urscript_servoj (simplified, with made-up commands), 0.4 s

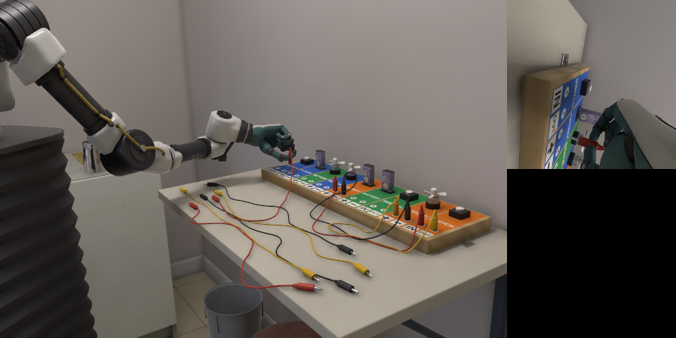R joints 24 19 62 -50 -52 10, 537 -550 936, -14 -86 -48, 98 -19 6, 1, tips 18 35 106, 19 56 108, 7 45 63, -10 43 56, -22 42 51. Torso joints 412. Base. Camera -611 -990 1261, 86 42 -28, 43 -90 -5
servoj([0.4128, 0.3252, 1.0845, -0.8698, -0.9120, 0.1667])
rq_move(253)
set_thumb([0.018, 0.035, 0.106])
set_index([0.019, 0.056, 0.108])
set_middle([0.007, 0.045, 0.063])
set_ring([-0.010, 0.043, 0.056])
set_little([-0.022, 0.042, 0.051])
set_torso([0.412])
set_base([0.000, 0.000, 0.0000])

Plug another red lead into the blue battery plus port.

servoj([0.4101, 0.3235, 1.0626, -0.8770, -0.8870, 0.1563])
rq_move(255)
set_thumb([0.019, 0.038, 0.105])
set_index([0.020, 0.053, 0.106])
set_middle([0.007, 0.044, 0.065])
set_ring([-0.010, 0.042, 0.058])
set_base([0.000, 0.000, 0.0001])
